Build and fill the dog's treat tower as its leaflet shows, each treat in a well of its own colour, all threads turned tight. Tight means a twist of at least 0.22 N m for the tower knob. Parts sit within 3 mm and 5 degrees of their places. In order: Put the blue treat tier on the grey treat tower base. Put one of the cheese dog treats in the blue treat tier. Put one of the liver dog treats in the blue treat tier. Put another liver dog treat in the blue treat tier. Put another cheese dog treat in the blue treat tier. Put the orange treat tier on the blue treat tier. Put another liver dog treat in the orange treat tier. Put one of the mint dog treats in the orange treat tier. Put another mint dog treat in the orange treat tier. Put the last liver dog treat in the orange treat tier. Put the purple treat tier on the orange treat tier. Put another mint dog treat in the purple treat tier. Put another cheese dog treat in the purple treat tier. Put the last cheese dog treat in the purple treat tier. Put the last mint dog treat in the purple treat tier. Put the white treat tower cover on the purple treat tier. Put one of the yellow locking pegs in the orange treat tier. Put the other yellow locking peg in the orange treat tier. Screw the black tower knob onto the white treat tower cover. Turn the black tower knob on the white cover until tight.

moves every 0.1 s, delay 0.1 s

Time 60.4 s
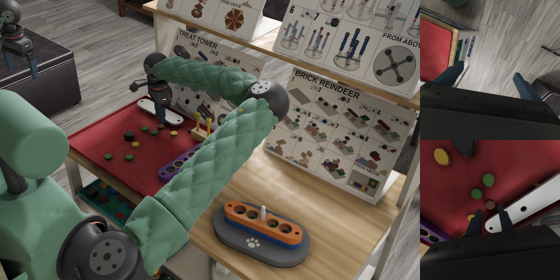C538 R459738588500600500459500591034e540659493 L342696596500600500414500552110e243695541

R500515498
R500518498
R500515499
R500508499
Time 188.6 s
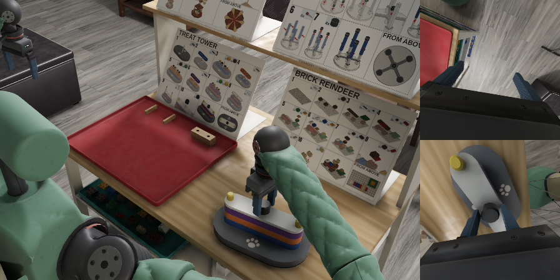C538 R540722462500600499432499426046e579694345 L343696596500600500414500552110e243695541

R500500499500446500500
R500499499500444500500
R500499498501445500500e499498501
R500499498501446500500
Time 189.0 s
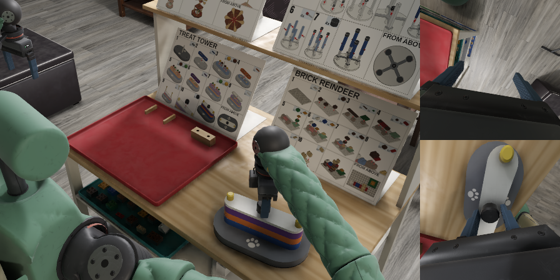C538 R540722462500600499506499400046e580694345 L343696596500600500414500552110e243695541

R500498499500446500500
R500499499500445500500
R500499500500444500500
R500499499500444500500
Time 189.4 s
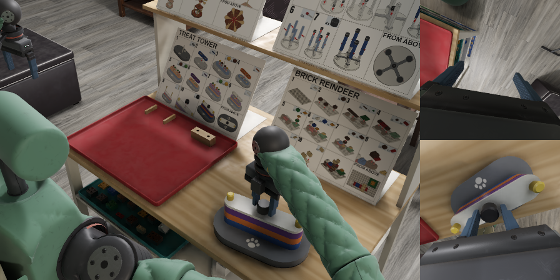C538 R540722462500600500576500435046e579694345 L343696596500600500414500552110e243695541

R499499499500444500500e500496503
R499499499500446500500
R500498499500445500500
R500500499500446501500
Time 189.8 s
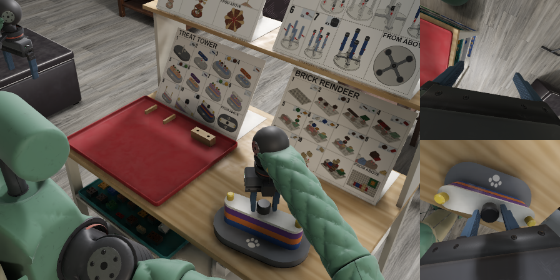C538 R540722462501600500599499512046e579694345 L343696596500600500414500552110e243695541

R500500499500444501500
R500499499500445500500
R500498499501445500500
R500499499500444500500e501498501
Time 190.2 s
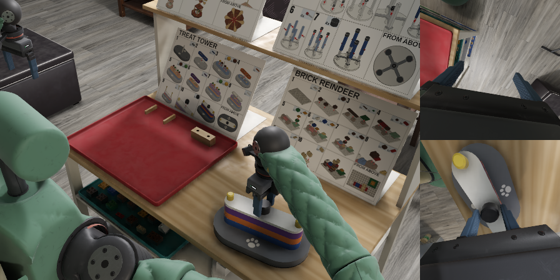C538 R540722462500600500561500579046e579694345 L343696596500600500414500552110e243695541

R500499498500445500500
R500499499500444500500
R500499499500444500500
R500499499500445500500
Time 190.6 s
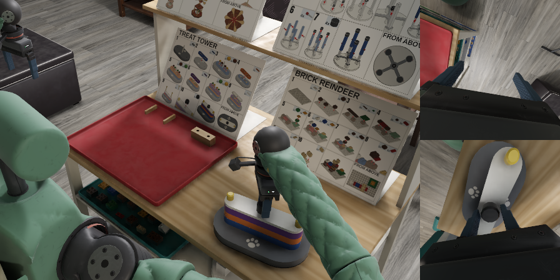C538 R540722462500600500484500599046e579694345 L343696596500600500414500552110e243695541

R500499499500444500500e501498501
R500499499500444500500
R500498499500444500500
R499499499500444500500
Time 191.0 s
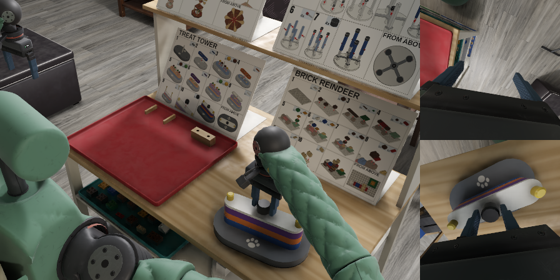C538 R540722462500600500417500556046e579694345 L343696596500600500414500552110e243695541

R500500499500449500500
R500500498500467500500
R500499498500488500500
hold
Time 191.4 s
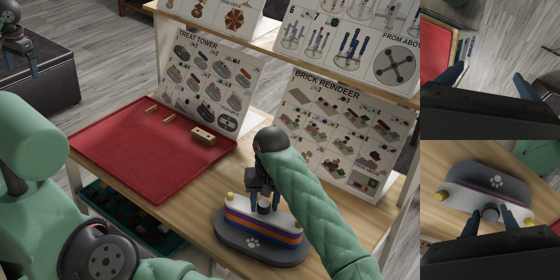C538 R540722462500600500400500491046e580695345 L343696596500600500414500552110e243695541

R500499499500500500479
hold
hold
hold
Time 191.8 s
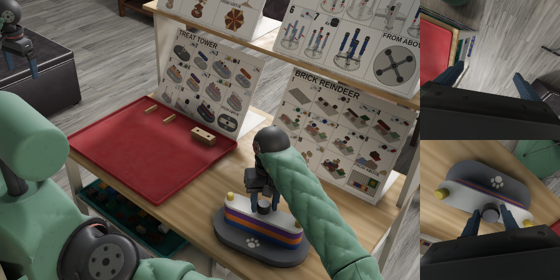C538 R540722461500600500401500489038e580695345 L343696596500600500414500552110e243695541

hold
hold
R500499499500523500500e500495501
R500499499500546500500
R500499499500555500500
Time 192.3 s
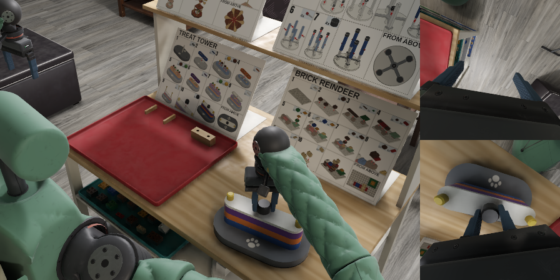C538 R540722461500600500401500511037e579694345 L343696596500600500414500552110e243695541

R501499499500555500500
R501499499500555500500
R501499499500556500500
R501499499500556500500
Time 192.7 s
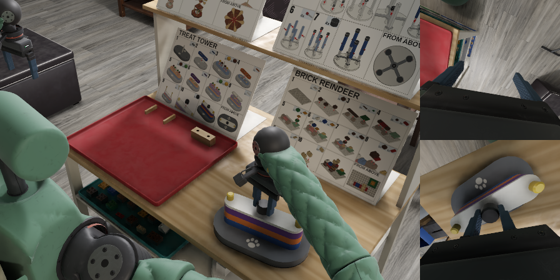C538 R540722461499600500439500579037e579695345 L342696596500600500414500552110e243695541

R501499499500556500500
R501499499500554500500e500496501
R501499499500555500500
R501499499500555500500
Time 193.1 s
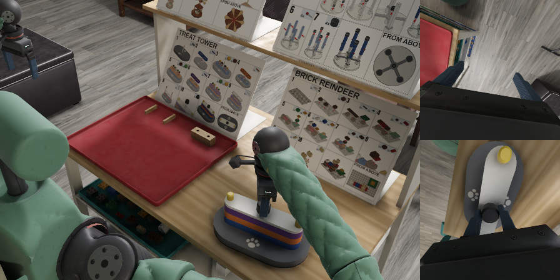C538 R540722462500600501516500599037e579694345 L342696596500600500414500552110e243695541

R501499498500556500500
R501499498500556500500
R501499498500554500500
R501499498500556500500
